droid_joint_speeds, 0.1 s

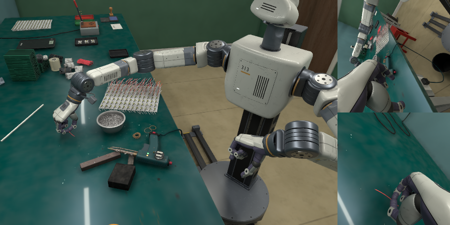R joints 72 53 -65 55 73 -53 4, 708 -507 862, 3 -1 -100, 100 -7 3, 0, tips 18 40 106, 19 51 108, 6 43 69, -10 41 61, -22 40 56. L joints 74 47 -52 97 114 -88 -76, 517 157 1015, 29 -21 -93, 51 86 -3, 35, tips 15 -13 124, 15 -81 125, 6 -44 74, -10 -40 66, -22 -39 60. Torso joints 610. Base. Camera 1051 323 1578, -62 -51 -59, -66 75 4

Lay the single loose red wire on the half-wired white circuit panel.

[0.00, 0.01, 0.00, 0.01, 0.00, 0.00, 0.01, 1.00, 0.000, 0.000, 0.000, 0.005, 0.010, 0.008, 0.000, 0.000, 0.000, 0.000, 0.000, 0.000, 0.000, 0.000, 0.000, 0.00, 0.00, 0.00, 0.00, 0.00, 0.00, 0.00, 0.64, 0.000, 0.000, 0.000, 0.000, 0.000, 0.000, 0.000, 0.000, 0.000, 0.000, 0.000, 0.000, 0.000, 0.000, 0.000, 0.000, 0.000, 0.000, 0.00]
